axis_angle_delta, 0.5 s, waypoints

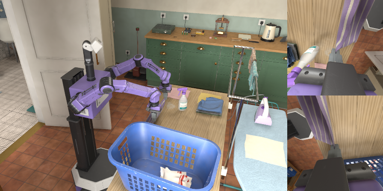R 562 -34 960, 4 -5 -100, 100 -1 4, 2. L 563 277 958, 4 6 -100, -100 0 -4, 2. Base. Camera 962 -1373 2032, -29 80 -53, 94 33 -1

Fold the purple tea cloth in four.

right position: 0.5 -0.1 0.0; rotation: -0.02 -0.88 0.48 1.0; gripper: 0.0
left position: 0.5 0.1 0.0; rotation: -0.06 -1.00 0.02 0.9; gripper: 0.0
base: 0.0 0.0 0.0
